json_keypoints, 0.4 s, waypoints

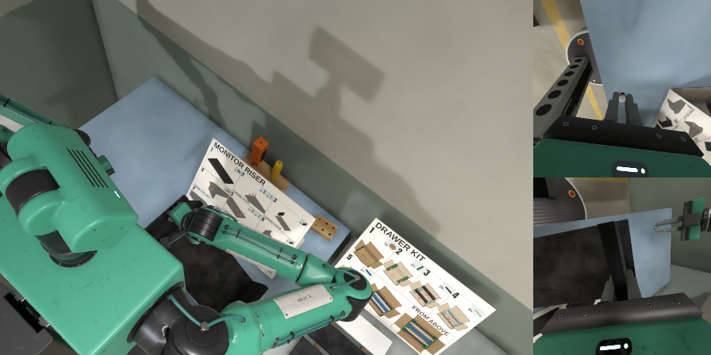R 303 50 270, 1 57 -82, 2 82 57, 16. L 254 312 161, -1 -36 -93, 97 -21 8, 13. Base. Camera 14 -324 1378, 45 22 -86, 63 -77 14
{"right": {"points": [301.5, -17.7, 368.5, 302.9, 35.5, 259.5, 303.4, 65.1, 279.9]}, "left": {"points": [254.7, 355.4, 273.1, 269.8, 308.8, 162.3, 238.1, 315.8, 159.8]}, "base": [0.0, 0.0, 0.000]}

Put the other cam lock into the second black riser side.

{"right": {"points": [301.5, -19.5, 368.6, 302.8, 41.7, 264.9, 303.2, 58.6, 276.9]}, "left": {"points": [292.4, 276.6, 343.5, 300.1, 189.6, 260.6, 280.2, 190.8, 259.9]}, "base": [0.1, 0.0, 0.000]}
